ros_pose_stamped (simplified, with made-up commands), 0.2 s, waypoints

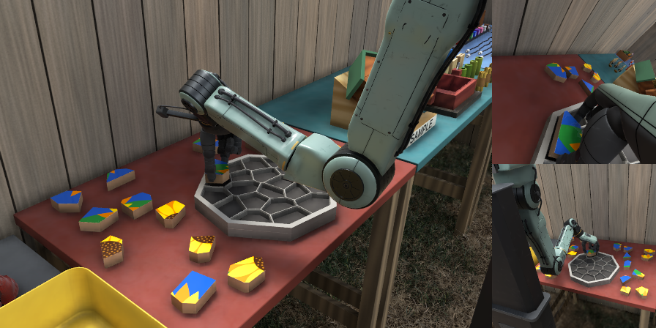R 562 -83 71, 1 0 -100, 32 -95 0, 42, tips 19 13 149, 19 95 150, 8 54 76, -14 52 67. Base. Camera -101 667 606, 54 -70 -47, -79 -61 0
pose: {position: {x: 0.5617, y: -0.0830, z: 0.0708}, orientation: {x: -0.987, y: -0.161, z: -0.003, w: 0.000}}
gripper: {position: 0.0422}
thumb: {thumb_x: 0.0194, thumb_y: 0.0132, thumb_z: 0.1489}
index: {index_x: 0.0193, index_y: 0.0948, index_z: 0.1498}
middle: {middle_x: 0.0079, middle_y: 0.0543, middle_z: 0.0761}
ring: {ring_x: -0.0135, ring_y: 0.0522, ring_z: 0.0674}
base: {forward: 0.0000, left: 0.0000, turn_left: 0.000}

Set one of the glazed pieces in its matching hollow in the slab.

pose: {position: {x: 0.5612, y: -0.0829, z: 0.0562}, orientation: {x: -0.986, y: -0.168, z: -0.003, w: 0.000}}
gripper: {position: 0.0274}
thumb: {thumb_x: 0.0206, thumb_y: 0.0328, thumb_z: 0.1468}
index: {index_x: 0.0215, index_y: 0.0761, index_z: 0.1469}
middle: {middle_x: 0.0079, middle_y: 0.0544, middle_z: 0.0761}
